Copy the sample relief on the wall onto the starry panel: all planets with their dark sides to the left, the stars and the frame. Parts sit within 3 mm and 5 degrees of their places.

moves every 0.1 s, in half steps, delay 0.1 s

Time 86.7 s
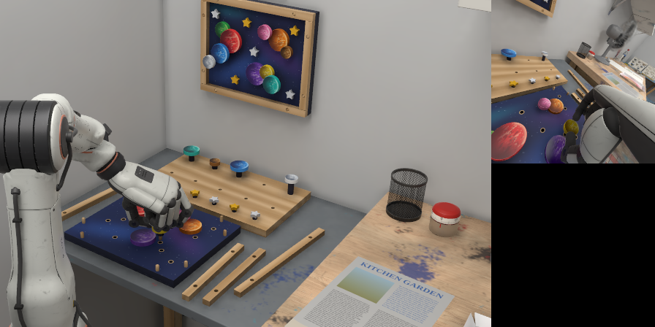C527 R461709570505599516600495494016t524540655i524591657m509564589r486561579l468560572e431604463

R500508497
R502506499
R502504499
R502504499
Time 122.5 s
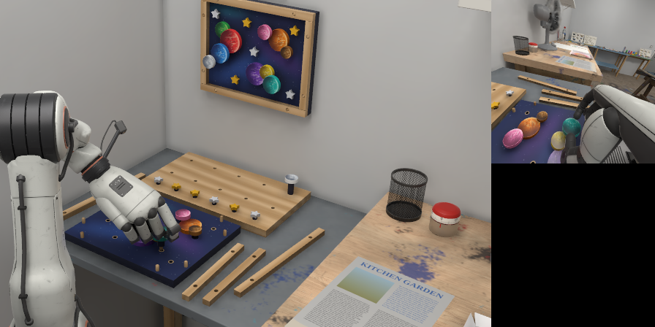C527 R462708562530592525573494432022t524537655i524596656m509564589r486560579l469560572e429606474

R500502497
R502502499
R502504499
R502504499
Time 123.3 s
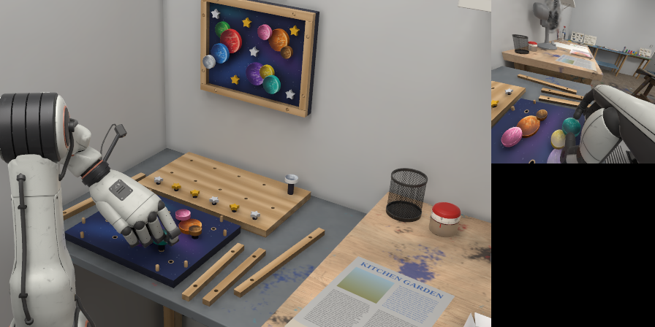C527 R462710562530592525573495432021t525538655i524597657m509564589r486561580l469560572e429606475

R500506497
R500504497
R502498499
R502498499
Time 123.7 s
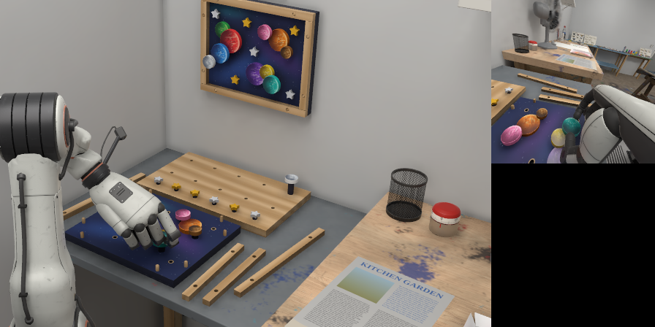C527 R462711562530592525573494432021t525538655i524597657m509564589r486561580l469560572e429606476

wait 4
Rt500509497
Rt500504499i501496499
Rt500499500i500501500
hold
Rt500498500i500502500
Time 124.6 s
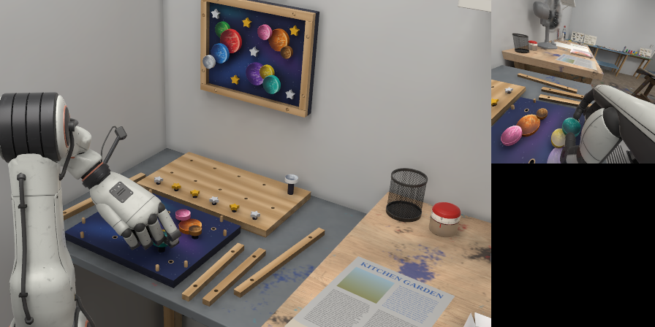C527 R462711562530592525573495432022t524538655i524597657m509564589r486561580l469560572e429606476

Rt500497500i500503500
Rt499496500i499504500
Rm500499505r500498503l500499502
Rt499498500m500499508r500495505l501497507
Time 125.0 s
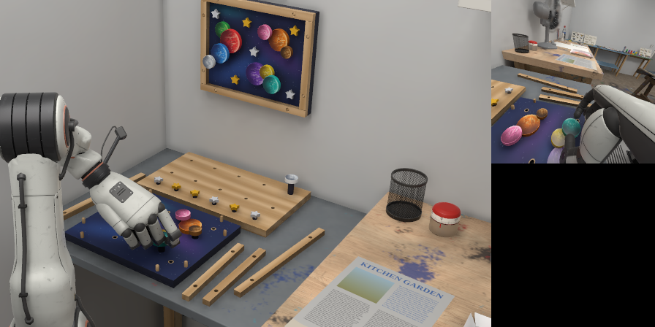C527 R462711562530592525573495432026t524534655i524600657m509564589r486561580l469560572e429606476

Rm500499508r500498509l501498505
Rm500500509r500499506l501498508
R502494499m500499508r500499505l501499506
R502488499m500499506r500500503l501498504
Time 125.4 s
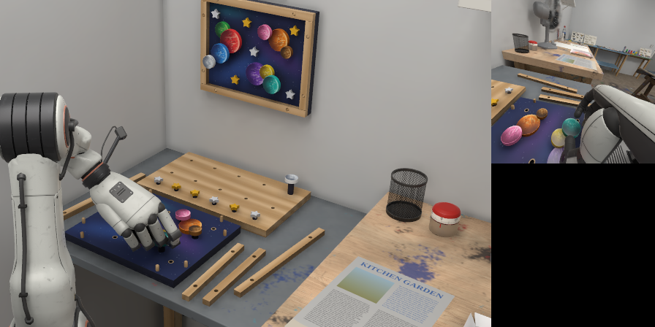C527 R462711562530592525573495432028t523532655i523602657m509563599r486557588l469557579e429606476

R513482508500498500500m500499503r500500503l500500502
R528480522500496500500r500500503
R548476539498490501500r500500503l500500501
R563472553498486501500t500503500i500499500l501500501
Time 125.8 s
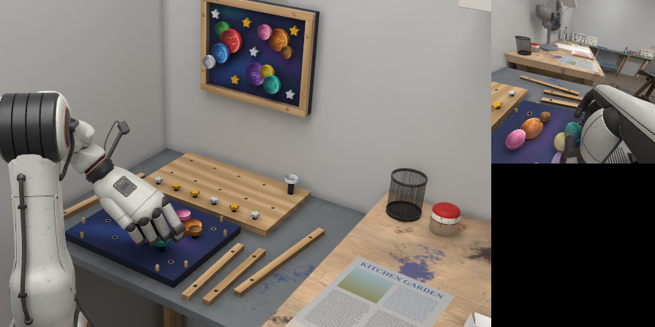C527 R465708565530592526574495433028t523532655i523602657m509562605r486557592l469556584e429606476

R575472560498482501500t501506500i501495500
R577476563498478501500
R579482566500474503500i500496500
R580488568500470503500t500501499i500498499
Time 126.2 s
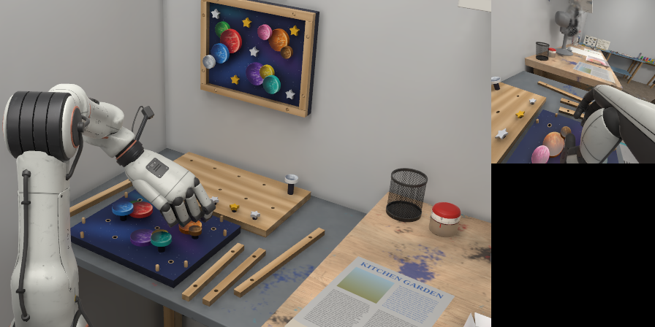C527 R479703578525593527582494443021t524537655i524598657m509561605r486557594l470556585e432607480

R581494565500468500500t499498500
R581496565500468500500t499499499i500498499
R579498566500468500500t500503499i501495499m500500497r500501497l500500497
R579498566500468500500t500501500i500500501m500500501r500501500l500499500
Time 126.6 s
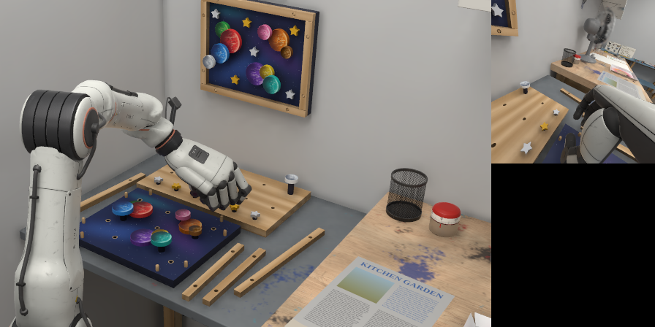C527 R498701595515594529594496466020t523537654i524595656m509561605r486557594l470556585e438610488

R579498566500468500500i500501501l500500501
R579496566500468500500t500499501
R578498565499470498500
R575498564499470498500
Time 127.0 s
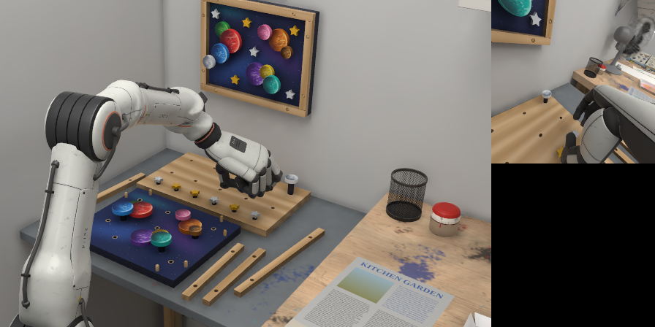C527 R515701610507595529599496490019t524538655i524595657m509561606r486558594l470556585e446615496

R570500560502472499500
R567500556502476499500
R557502548502480499500
R547504542502484499500
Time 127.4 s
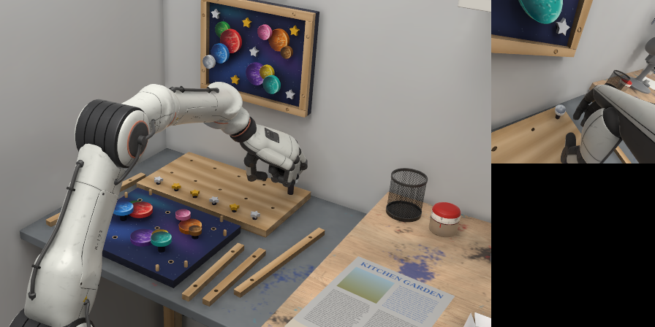C527 R528702621502596528600496507019t524538655i524595657m509561606r486558594l470556585e453621503

R537504530502488499500
R524502520
R511500509503498498500
hold
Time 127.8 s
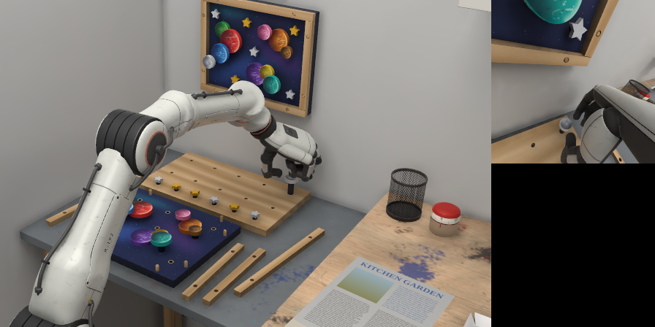C527 R536703628499596527599496517019t524538655i524595657m509561606r486558594l470556585e459627509

hold
hold
hold
hold
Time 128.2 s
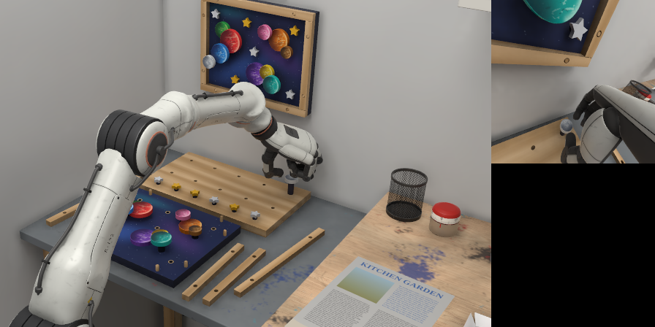C527 R537703629500596528598495517019t524538655i524595657m509561606r486558594l470556585e459627509

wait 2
R505502507
R508506514
R509512513
R507512510
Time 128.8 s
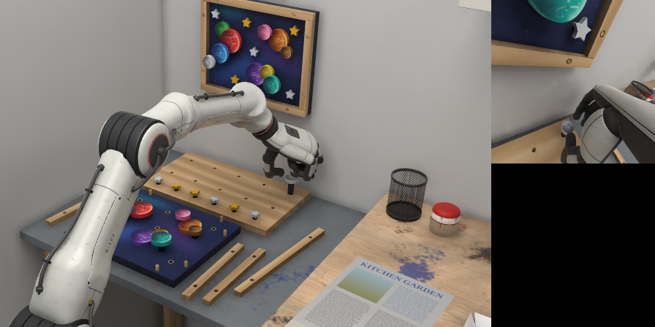C527 R537704630500596528598496517019t524538655i524595657m509561606r486558594l470556585e460629511

R502512503
R500512500
R499506498
R500502497
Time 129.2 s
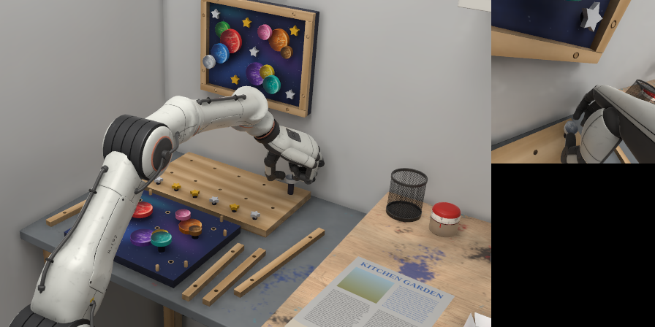C527 R538707632500596528598496517019t524538655i524595657m509561606r486558594l470556585e461631512

R500500497
hold
hold
Rt501506500i501495500
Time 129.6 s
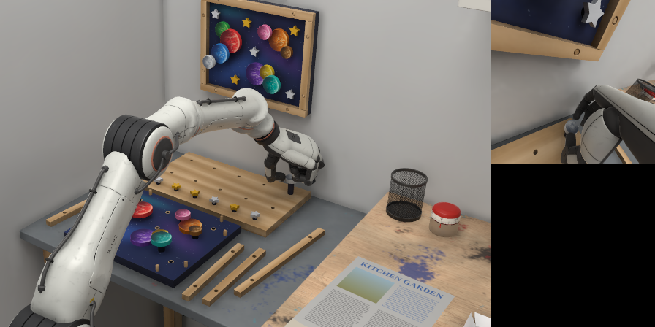C527 R538708632500596528598495517019t524538655i524595657m509561606r486558594l470556585e461631512

hold
Ri500495500
Rt500498499i500499499
Rt500501499i500496498m500500498r500500498l500500498
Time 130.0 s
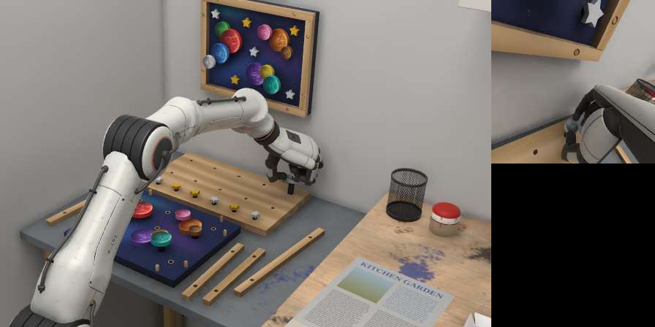C527 R538708632500596528598495517013t525543655i525591657m509561606r486558594l470556585e461631512

Rm500500496r500500496l500500496
Rt500503499i500496499m500500496
Rt500503499m500500496r499500496l501501497
Rm500501497l501501498
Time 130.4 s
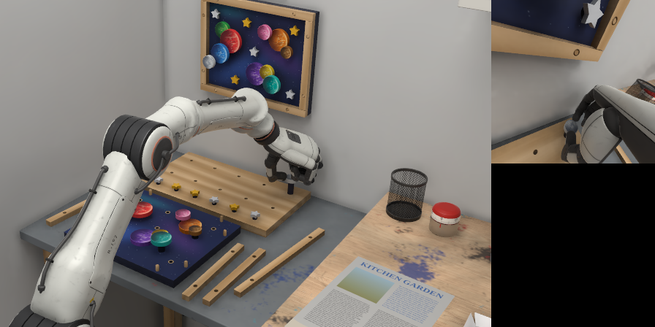C527 R538708632500596528598495517012t524542654i525589656m509561601r486558590l470556581e461631512

Rt500504499i500496499m500501497r500501497l501501498
R499496498t501505499i501495499m500500497l500500498
R499492498t501506498m500500497r500501497l500501498
R499486498t501507498i501494498m500500497l500501498
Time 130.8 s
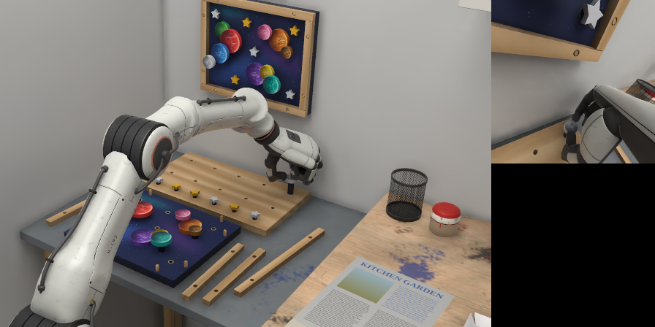C527 R538708632500596528598495517012t525542655i525589657m509562598r486558587l470557579e461631512

R500478497t500507497i501493497m500501497r499501497l501501498
R500474497500498500500
R500474500t501509497i502491497m500500497r500501497l500500498
R493472497
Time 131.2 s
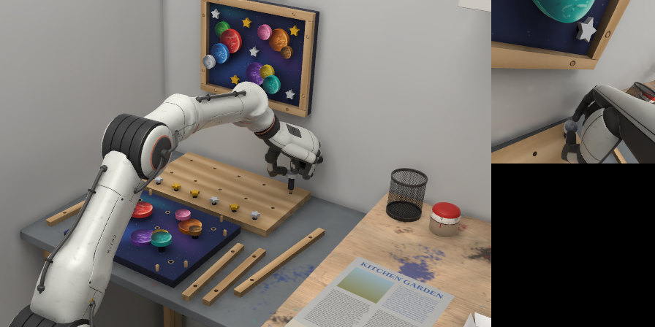C527 R538703632500596528598495517012t524543655i525589657m509563594r486559584l470558576e460630512

R481464491i502491496m500501497r500501497l500501498
R464446484500502500500t500506498i500494497m500501497r500501497l500501498
R448428478t500505498i500495497
R435424475500504500500i501494497l501500499
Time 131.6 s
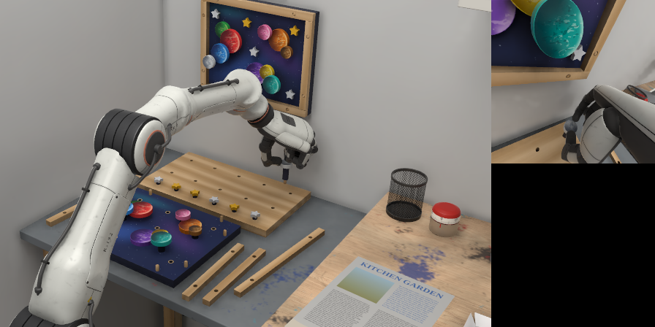C527 R531692629500596528599495516013t524543655i525589657m509564590r486560580l469559573e456625507

R426428472t500506497i501493497r499501499
R416444469498504501500t501508497
R408456465498506501500i502492496
R404472463498506501500t501510497i502491496m500500499
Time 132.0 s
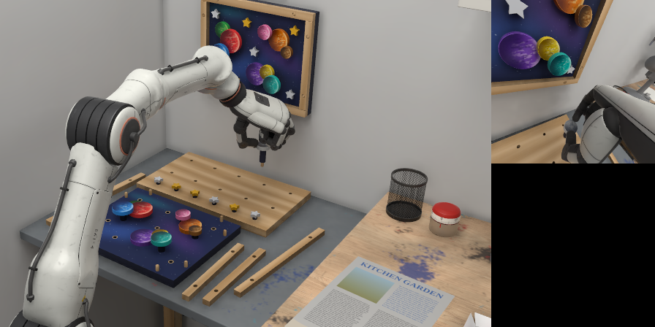C527 R516681624501596529599495513013t524542655i525589657m509564590r485561580l469559573e449618500

R402484462498506501500t501511496i502490495
R402494462497506502500
R399498462497506502500l500500499
R399500462498506501500
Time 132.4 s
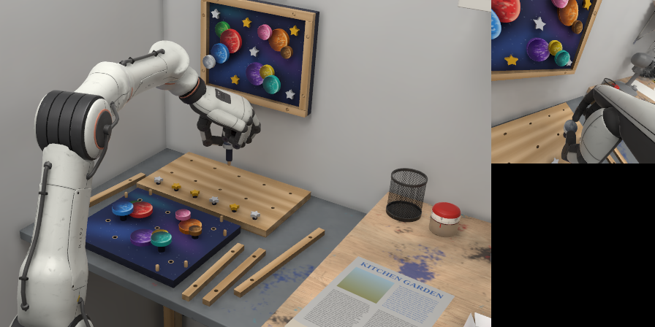C527 R495677616502596529600495508012t525543655i525589657m509564589r485561580l469559573e440611490

R399500462498506501500
R400500461497506502500
R399500462497506502500
R402500462497506502500
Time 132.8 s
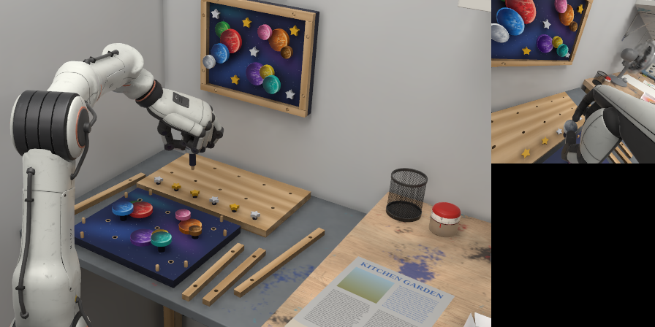C527 R471678607504596529600495503012t525543655i525589657m509564589r485561579l468559572e432607480

R399500462497506502500
R400500463498506501500
R400500463498506501500
R404504463497506502500
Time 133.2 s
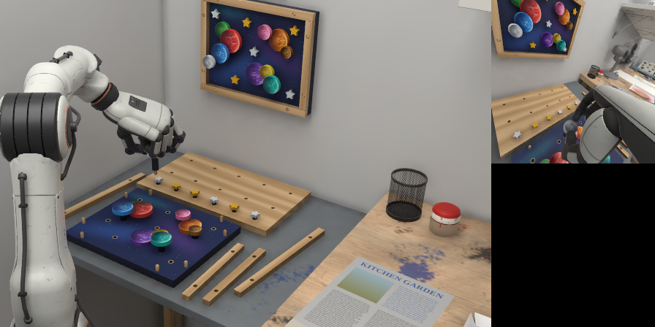C527 R452678600506596529600494499012t525543655i525589657m509564589r485561579l468559572e429606476

R407512463498506504500
R418528468500506503500
R433546474498506501500
R453560482497504502500
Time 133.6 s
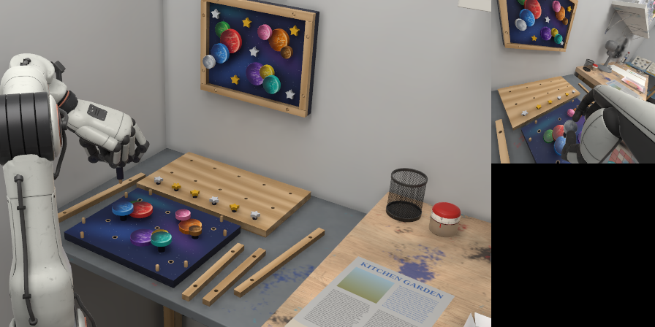C527 R433682593507596528600495494012t525543655i525589657m509564589r485561579l468559572e426606474

R469566488
R484564492500502503500
R494560495
R498548497
